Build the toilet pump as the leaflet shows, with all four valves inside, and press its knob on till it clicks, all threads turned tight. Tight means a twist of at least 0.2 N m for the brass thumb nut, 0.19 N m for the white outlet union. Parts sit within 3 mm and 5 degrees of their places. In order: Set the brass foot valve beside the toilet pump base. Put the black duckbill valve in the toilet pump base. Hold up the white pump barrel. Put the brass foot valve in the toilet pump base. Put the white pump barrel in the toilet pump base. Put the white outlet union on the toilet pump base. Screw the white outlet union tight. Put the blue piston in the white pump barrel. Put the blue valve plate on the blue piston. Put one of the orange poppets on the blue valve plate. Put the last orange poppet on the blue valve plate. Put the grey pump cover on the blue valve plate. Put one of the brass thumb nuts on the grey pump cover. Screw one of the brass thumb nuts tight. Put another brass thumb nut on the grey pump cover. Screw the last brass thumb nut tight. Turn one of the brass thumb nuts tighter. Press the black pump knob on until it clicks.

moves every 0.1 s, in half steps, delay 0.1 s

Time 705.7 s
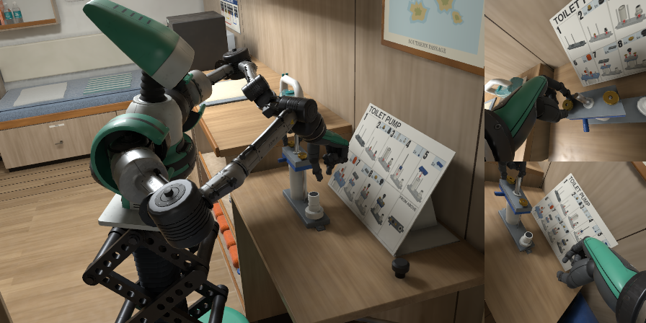C525 R539623498501600500571499570010t515529624i515565625m507543574r490540566l478539559e464600424 L526637579501600499417500444002t502465624i527440625m507455569r490459562l479459556e489589649

Lt497503500i503498500
Lt502505500i499495500
Lt509508500i492493500
Lt514507500i487493500
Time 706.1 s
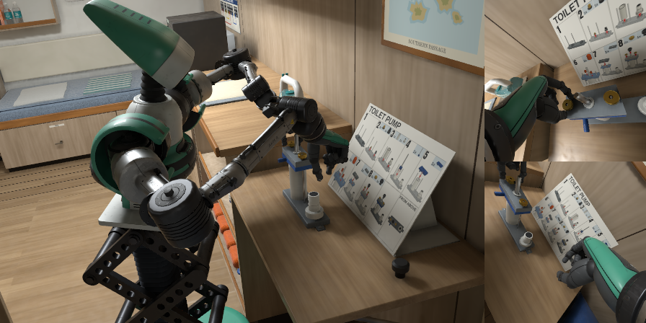C525 R539623498501600500571499570010t515529624i515565625m507543574r490540566l478539559e464600424 L526638579500600499417500444007t501468624i529437625m507455569r490459562l479459556e489589649

Lt513504500i488496500
Lt508499499i492502499
Lt504492498i498509498
Lt502488498i501513498
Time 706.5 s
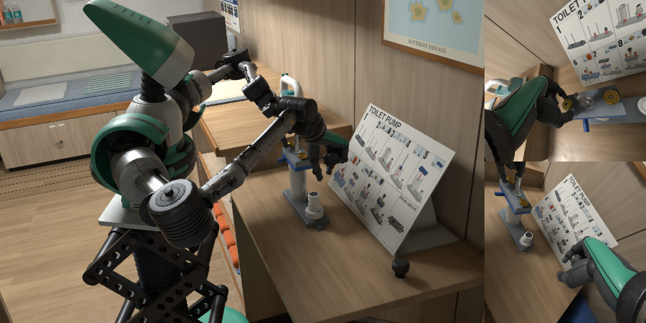C525 R539623498501600500571499570010t515529624i515565625m507543574r490540566l478539559e464600424 L526638579501600499417500444013t515472623i516433624m507455569r490459562l479459556e489589649

Lt499489498i502512498
Lt498489498
Lt498489498i503511497
Lt497489498i504511497
Lt496488498i504512497
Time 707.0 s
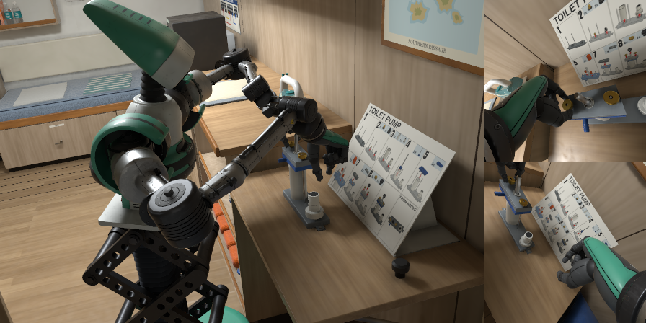C525 R539623498501600500571499570010t515529624i515565625m507543574r490540566l478539559e464600424 L526638579501600499417500444010t513470624i517435625m507455569r490459562l479459556e489589649

Lt497487497i504512496
Lt498486497i503513496
Lt499486498i502513497
Lt500486498i500513497
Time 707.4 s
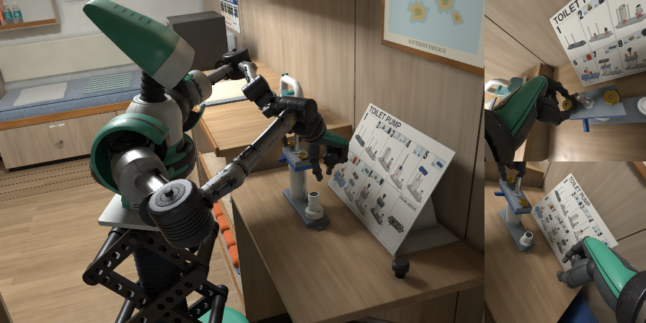C525 R539623498501600500571499570010t515529624i515565625m507543574r490540566l478539559e464600424 L526638579501600499417500444006t506467624i525438625m507455569r490459562l479459556e489589649

Lt497497500i503503500
Lt496500500i504500500
Lt496502500i504498500
Lt499504500i500496500
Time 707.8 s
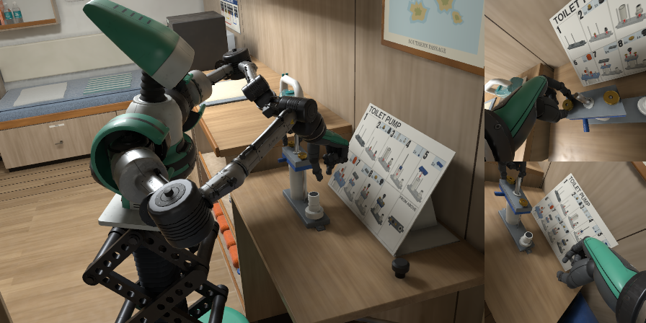C525 R539623498501600500571499570010t515529624i515565625m507543574r490540566l478539559e464600424 L526638579501600499417500444003t501465624i529440625m507455569r490459562l479459556e489589649

Lt506507500i494493500
Lt512508500i488493500
Lt515506500i487495500
Lt510501499i491500499
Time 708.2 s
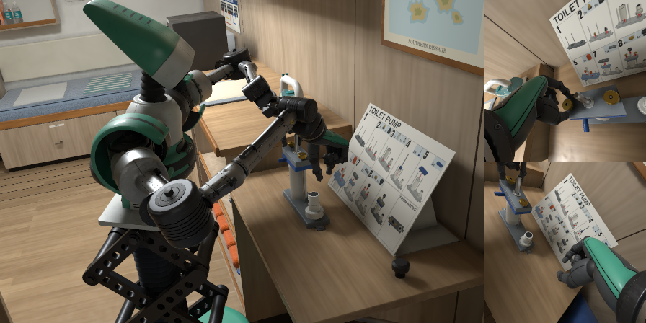C525 R539623498501600500571499570010t515529624i515565625m507543574r490540566l478539559e464600424 L526638579501600499417500444012t505471624i525433625m507455569r490459562l479459556e489589649

Lt505494499i496506499
Lt502489498i500512498
Lt501488498i501512498
Lt499489498i502511497
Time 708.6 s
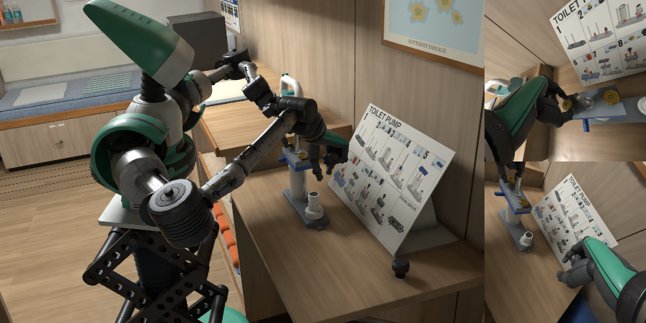C525 R539623498501600500571499570010t515529624i515565625m507543574r490540566l478539559e464600424 L526638579501600499417500444011t515471624i516435625m507455569r490459562l479459556e489589649

Lt498489498
Lt497489497i504511496
Lt496488497i504512497
Lt496487497i504512497
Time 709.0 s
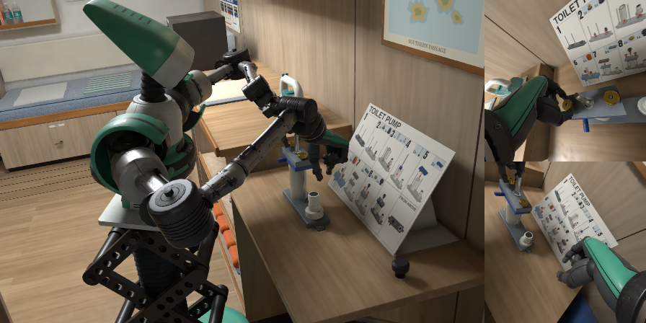C525 R539623498501600500571499570010t515529624i515565625m507543574r490540566l478539559e464600424 L526638579501600499417500444010t512470624i518436625m507455569r490459562l479459556e489589649

Lt497486498i503513497
Lt499486498i503513497
Lt500486498i502513497
hold
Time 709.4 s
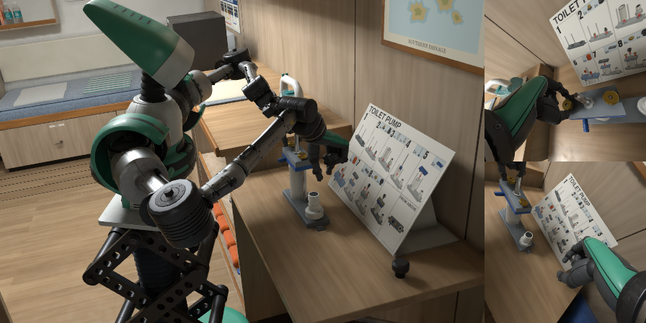C525 R539623498501600500571499570010t515529624i515565625m507543574r490540566l478539559e464600424 L526638579501600499417500444005t505467624i525438625m507455569r490459562l479459556e490589649

Lt496499500i503501500
Lt495502500i504498500
Lt497504500i502497500
Lt503506500i497494500
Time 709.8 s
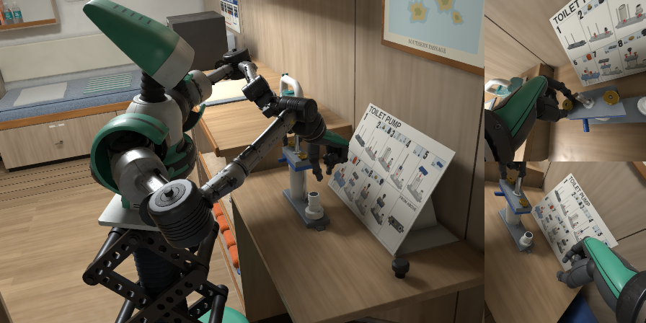C525 R539623498501600500571499570010t515529624i515565625m507543574r490540566l478539559e464600424 L526638579501600499417500444003t499465624i530440625m507455569r490459562l479459556e489589649

Lt510508500i490492500
Lt515507500i487493500
Lt513503499i489497499
Lt507497499i494504499
